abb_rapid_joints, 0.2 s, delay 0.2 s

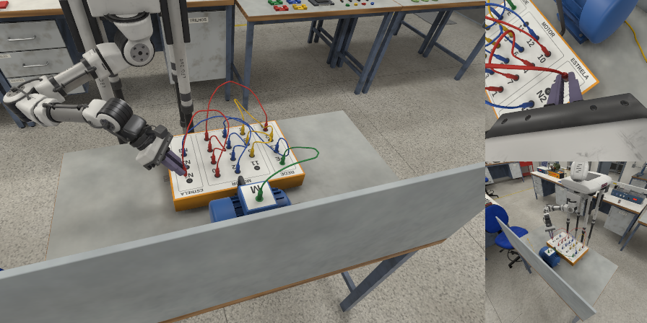R joints 75 76 -83 131 90 -64 -10, 660 69 119, 29 59 -75, 90 -44 0, 11. Torso joints 605. Base. Camera 1209 53 746, -63 23 -74, 29 96 5
MoveAbsJ [75.0,75.8,-83.2,131.5,90.0,-63.5,-9.6], vmax, fine, tool0;
g_MoveTo 10.8;
Set_torso [604.9];
Set_base [0.0,0.0,0.0];

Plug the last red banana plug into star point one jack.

MoveAbsJ [74.8,75.6,-85.1,131.9,88.3,-62.2,-9.0], vmax, fine, tool0;
g_MoveTo 0.2;
Set_torso [606.3];
